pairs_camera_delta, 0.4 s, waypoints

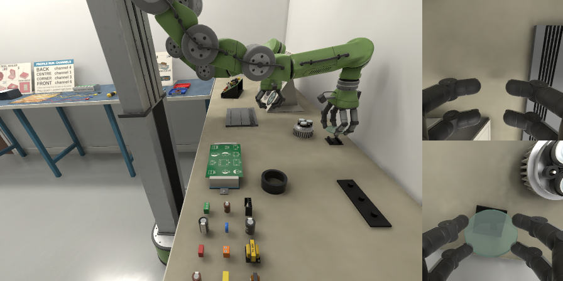R 461 -45 708, 8 86 51, -11 -50 86, 47, tips 19 -34 146, 18 29 146, -18 29 146, -18 -32 146. L 280 -158 921, 8 86 51, -99 1 14, 24, tips 18 20 130, 18 -20 131, -18 -20 131, -18 20 131. Base. Camera 413, -8 -86 -51

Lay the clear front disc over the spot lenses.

R: position x=-59 y=-57 z=+21 rotation rx=-0.1 ry=-0.1 rz=+0.2 grip=-15 thumb thumb_x=+0 thumb_y=+5 thumb_z=-1 index index_x=+0 index_y=-12 index_z=-3 middle middle_x=+0 middle_y=-10 middle_z=-2 ring ring_x=+0 ring_y=+14 ring_z=-3 | L: position x=+0 y=+0 z=+0 rotation rx=+0.1 ry=+0.0 rz=+0.0 grip=+1 thumb thumb_x=+0 thumb_y=+1 thumb_z=+0 index index_x=+0 index_y=-1 index_z=+0 middle middle_x=+0 middle_y=+0 middle_z=+0 ring ring_x=+0 ring_y=+0 ring_z=+0 | base forward=+0 left=+0 turn_left=+0.0
